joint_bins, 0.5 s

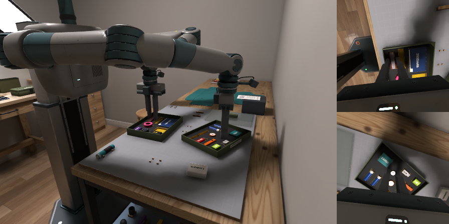R joints 91 -3 -107 50 -78 78 -137, 731 56 855, 0 0 -100, 15 -99 0, 19. L joints 97 29 -112 139 -101 74 21, 381 112 854, 0 0 -100, 100 1 0, 23. Torso joints 667. Base. Camera 838 -605 1180, -43 84 -34, 89 45 -4

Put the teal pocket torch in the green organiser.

138 134 131 138 132 135 138 39 141 127 137 130 147 130 127 46 127 128 128 128
